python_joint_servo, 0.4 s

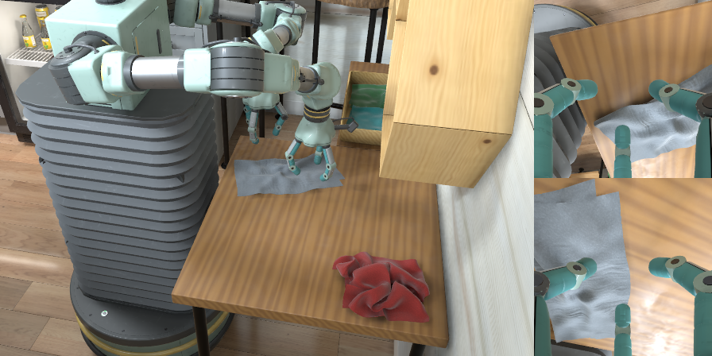R joints 106 14 -123 90 -94 73 -33, 519 -63 68, 0 0 -100, -18 -98 0, 60, tips 0 -38 146, 33 19 146, -33 19 146. L joints 77 26 -84 127 -141 121 79, 360 70 69, 1 0 -100, 94 33 0, 59, tips 0 38 146, 32 -19 146, -32 -19 146. Torso joints 262. Base. Camera 621 -1096 846, -16 77 -62, 98 21 0
right.servo_j([1.843, 0.251, -2.139, 1.573, -1.632, 1.280, -0.574])
right.gripper.move(0.060)
right.move_thumb(0.000, -0.038, 0.146)
right.move_index(0.033, 0.019, 0.146)
right.move_middle(-0.033, 0.019, 0.146)
left.servo_j([1.348, 0.447, -1.458, 2.220, -2.453, 2.104, 1.371])
left.gripper.move(0.059)
left.move_thumb(0.000, 0.038, 0.146)
left.move_index(0.032, -0.019, 0.146)
left.move_middle(-0.032, -0.019, 0.146)
torso.move(0.262)
base.move(0.000, 0.000, 0.000)

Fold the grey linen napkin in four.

right.servo_j([1.823, 0.163, -2.122, 1.442, -1.598, 1.313, -0.888])
right.gripper.move(0.049)
right.move_thumb(0.000, -0.033, 0.145)
right.move_index(0.026, 0.015, 0.145)
right.move_middle(-0.026, 0.015, 0.145)
left.servo_j([1.303, 0.406, -1.415, 2.294, -2.518, 2.208, 1.676])
left.gripper.move(0.054)
left.move_thumb(0.000, 0.035, 0.147)
left.move_index(0.030, -0.018, 0.147)
left.move_middle(-0.030, -0.017, 0.146)
